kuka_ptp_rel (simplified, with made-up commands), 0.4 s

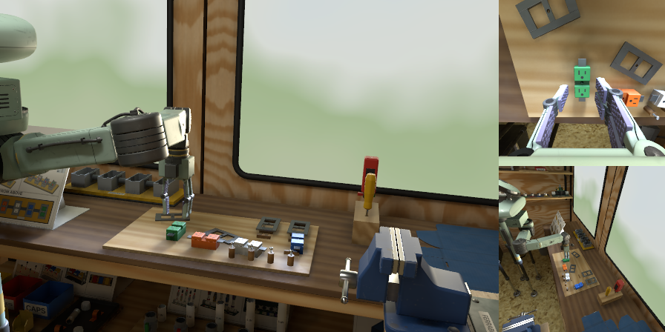R joints 84 102 -88 118 -78 86 15, 614 -174 89, 0 0 -100, 32 -95 0, 47. Torso joints 615. Base. Camera -356 -970 529, 84 49 -24, 52 -86 4

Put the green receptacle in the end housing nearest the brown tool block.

PTP_REL {A1 0.01, A2 -0.31, A3 -0.51, A4 0.02, A5 -0.51, A6 -0.30, A7 -0.05}
